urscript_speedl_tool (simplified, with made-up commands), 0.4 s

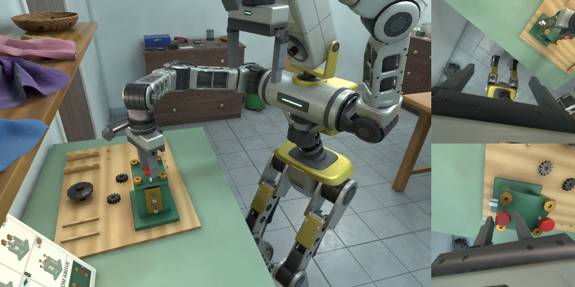R -180 474 660, 0 100 0, -66 0 75, 38. L 76 181 597, 0 100 0, -64 0 77, 110. Base. Camera 1486, 0 51 86, 100 0 0

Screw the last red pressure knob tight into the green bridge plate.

right: speedl(in_tool([0.000, 0.000, 0.000, 0.00, 0.00, -0.85]), a=5)
right: rq_move(254)
left: speedl(in_tool([0.000, 0.000, 0.000, 0.00, 0.00, 0.00]), a=5)
left: rq_move(0)
set_base([0.000, 0.000, 0.000])
